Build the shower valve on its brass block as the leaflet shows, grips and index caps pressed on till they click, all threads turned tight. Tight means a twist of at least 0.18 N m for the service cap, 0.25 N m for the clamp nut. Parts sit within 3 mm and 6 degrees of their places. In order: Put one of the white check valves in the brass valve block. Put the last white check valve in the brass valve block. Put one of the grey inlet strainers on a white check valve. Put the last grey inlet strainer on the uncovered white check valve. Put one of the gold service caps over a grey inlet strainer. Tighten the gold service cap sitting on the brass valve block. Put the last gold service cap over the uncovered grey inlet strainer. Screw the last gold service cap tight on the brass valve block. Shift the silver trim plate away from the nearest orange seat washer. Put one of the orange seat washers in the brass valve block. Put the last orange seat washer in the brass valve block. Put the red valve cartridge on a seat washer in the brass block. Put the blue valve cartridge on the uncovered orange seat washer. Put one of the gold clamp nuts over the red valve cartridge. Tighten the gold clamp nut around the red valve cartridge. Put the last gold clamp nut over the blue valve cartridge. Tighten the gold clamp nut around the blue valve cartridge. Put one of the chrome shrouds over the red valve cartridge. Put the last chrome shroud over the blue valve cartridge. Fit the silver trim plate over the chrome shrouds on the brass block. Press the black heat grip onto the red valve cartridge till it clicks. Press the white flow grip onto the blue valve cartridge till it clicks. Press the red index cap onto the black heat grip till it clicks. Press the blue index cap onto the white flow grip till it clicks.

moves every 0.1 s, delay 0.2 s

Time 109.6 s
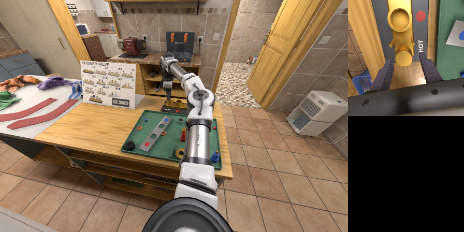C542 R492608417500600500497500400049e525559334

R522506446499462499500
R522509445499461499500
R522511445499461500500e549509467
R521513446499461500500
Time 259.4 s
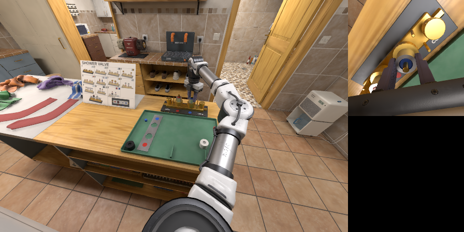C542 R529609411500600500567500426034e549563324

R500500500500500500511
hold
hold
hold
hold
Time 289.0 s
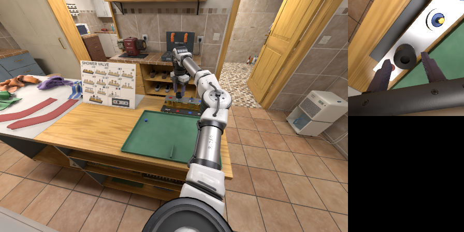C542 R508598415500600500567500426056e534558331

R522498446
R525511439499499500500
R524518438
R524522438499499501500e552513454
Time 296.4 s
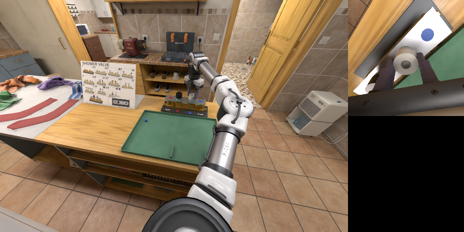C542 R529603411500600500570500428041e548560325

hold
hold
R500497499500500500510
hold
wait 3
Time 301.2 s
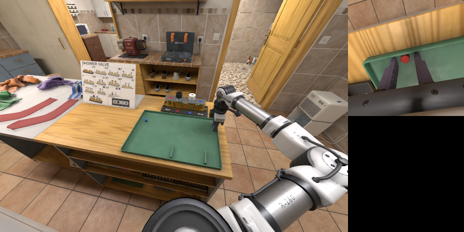C542 R558627366500600500480500402031e587569281

hold
hold
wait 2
R498495502500497500500
R494487506500493500500
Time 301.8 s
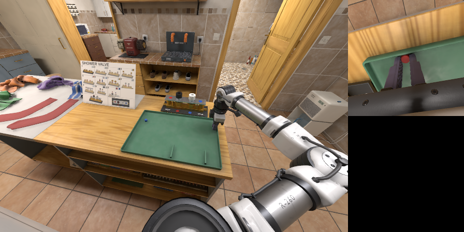C542 R558627366500600500480500402015e587569281

R487480513500488500500
R478477521500485500500
R469474529500483500500
R463472535500483500500
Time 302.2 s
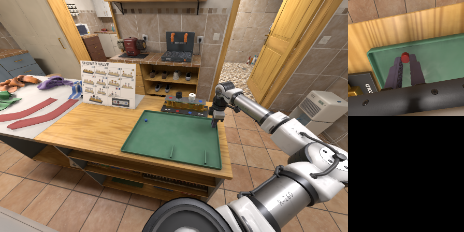C542 R555622369500600500489500401015e586567284

R459471538500483500500
R457471540501483500500
R457472541501483499500
R457472541501483499500
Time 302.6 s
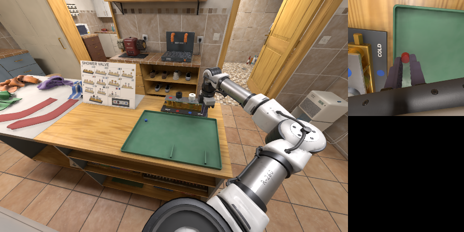C542 R541611383499600499514499401015e575562300

R458473540501483500500
R459476539500483500500
R463481535500483500500
R468487530501483499500
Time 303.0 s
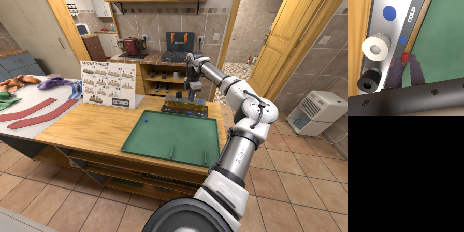C542 R523599400500600499539499408015e556557318

R477494523501484499500
R485502515501486500500
R493507508501490500500
R498506504
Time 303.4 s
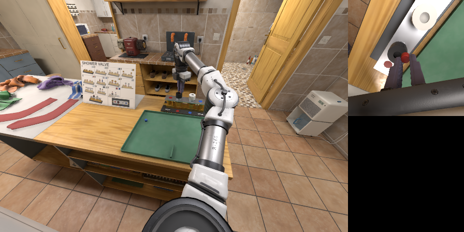C542 R509593413500600499560499420015e535555329

R500503501
R501501500500500500500
hold
hold
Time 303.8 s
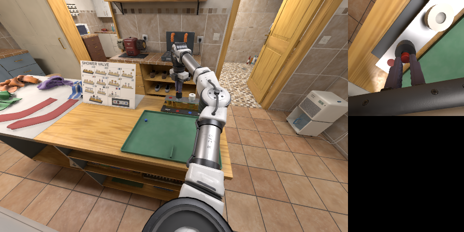C542 R507595415500600500567500426015e532556331

hold
R499502500
R499504500
R500505500
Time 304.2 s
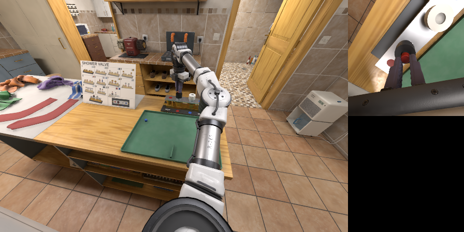C542 R507595415500600500567500426015e532556330

R500505500
R500505500
R500505500
R500506500
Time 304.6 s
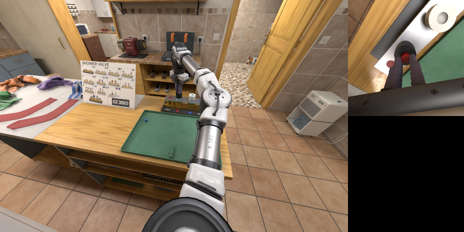C542 R507597415500600500567500426015e533557331

R500506500
R500508500
R500510500
hold
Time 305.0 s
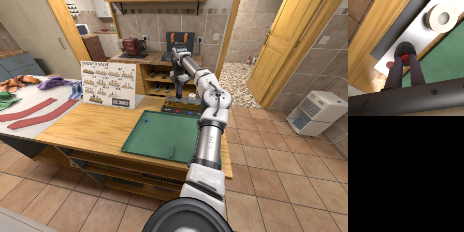C542 R507598415500600501567500426015e534557331

hold
R499506500
R499503500
R500500500
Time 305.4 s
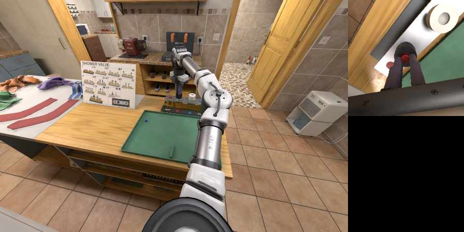C542 R507598415500600501567501426015e534558331

R500498500
hold
hold
R499497500500500500516
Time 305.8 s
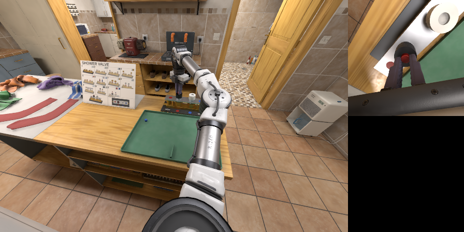C542 R507598415500600500567500426015e533557331

hold
hold
R500498499
hold
hold
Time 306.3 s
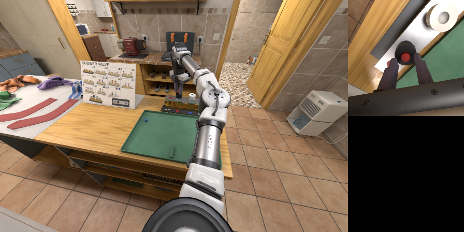C542 R507597415500600500567500426031e532557331

R500501500
hold
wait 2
R497492499
R493485496
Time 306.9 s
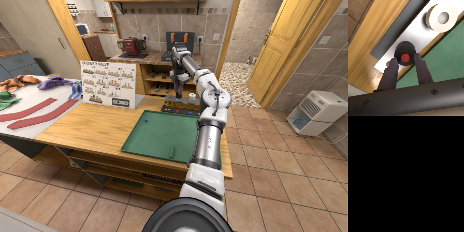C542 R507597415500600500567500426031e533557331

R481488488
R470499481
R460509476
R454515473
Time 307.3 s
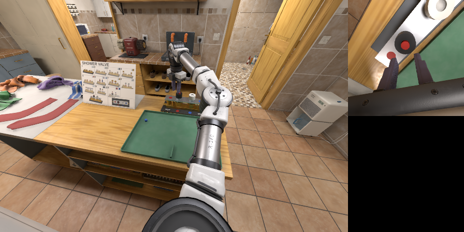C542 R501593412500600500567500426031e533555330

R453519471
R453521471
R453523471e497512504
R454523472
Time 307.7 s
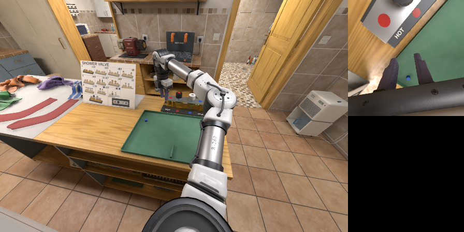C542 R483600400501600500567500426031e536556329

R457523474
R461523476
R469522481500500501500
R477521486
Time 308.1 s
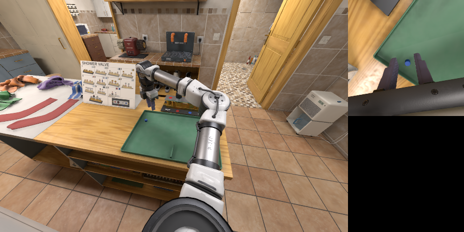C542 R464610389501600500567499426031e533560331

R486517491
R493513495
hold
R500503500
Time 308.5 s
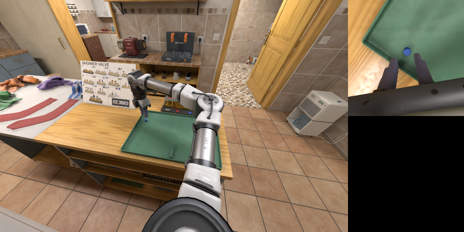C542 R455617383500600500567500426031e530564333

hold
hold
R502510500
R503519499
R502521499
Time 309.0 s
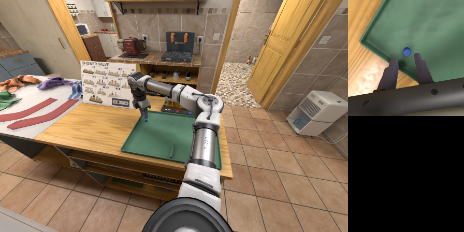C542 R455619383500600500567500426031e530565333

R501515500
R500508500
R500503500
hold
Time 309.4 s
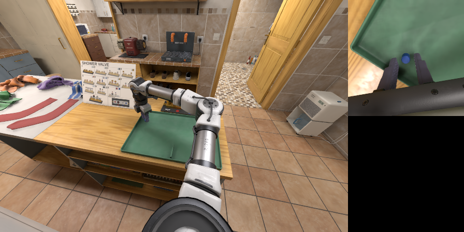C542 R456626383500600500567500426031e531568333

hold
R500500500500500500469
hold
hold
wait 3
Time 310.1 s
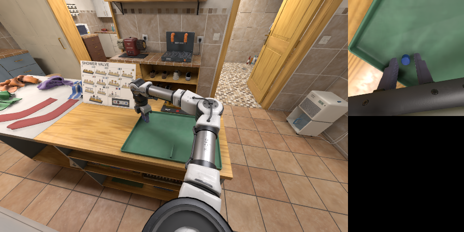C542 R456627383500600500567500426031e531569333

hold
hold
R501498501
R505491502
R511484504
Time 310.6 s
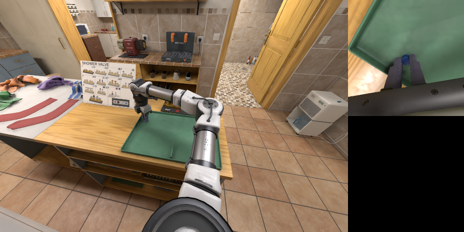C542 R456627383500600500567500426015e531569333

R521479508
R531476512
R542473516
R548472519
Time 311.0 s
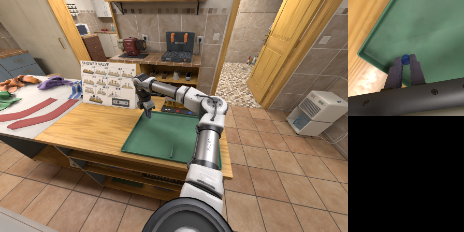C542 R462620386500600500567500426015e534566332

R551472520
R552473520
R553473520
R552473520
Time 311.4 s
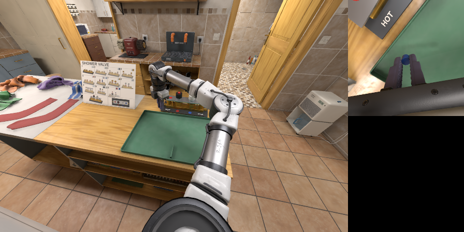C542 R482608393499600500567500426015e542561328

R552474520500500499500
R553475521
R552478520
R550482519
